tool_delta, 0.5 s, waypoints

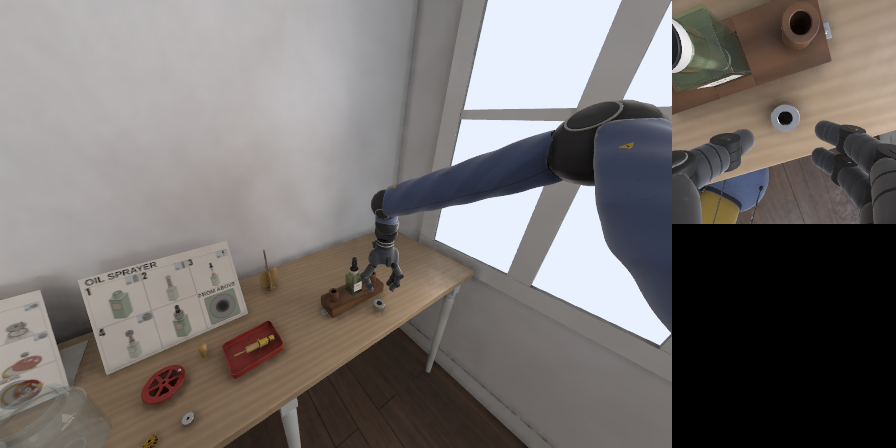R 170 594 670, 0 100 -1, 98 0 21, 60, tips 0 -42 177, 15 41 178, -15 40 178. Base. Camera 715, 0 44 90, 100 0 0

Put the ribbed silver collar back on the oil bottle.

R500500547500501486501t500499500i500500500m500500500 B500500500
